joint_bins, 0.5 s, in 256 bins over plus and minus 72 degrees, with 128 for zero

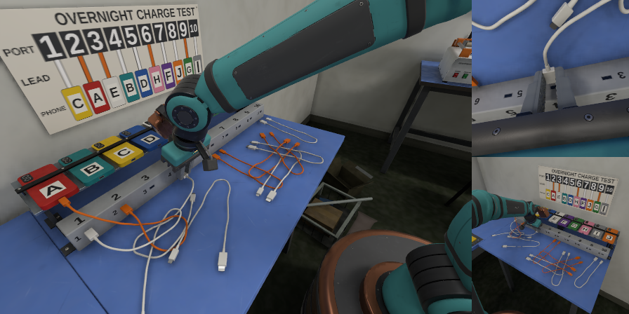R joints 14 3 116 -11 42 26, 689 -188 44, 29 -21 -93, 55 84 -1, 15. Camera 526 227 403, 4 -80 -59, -100 -4 -2

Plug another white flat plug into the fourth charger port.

129 130 126 128 128 127 0
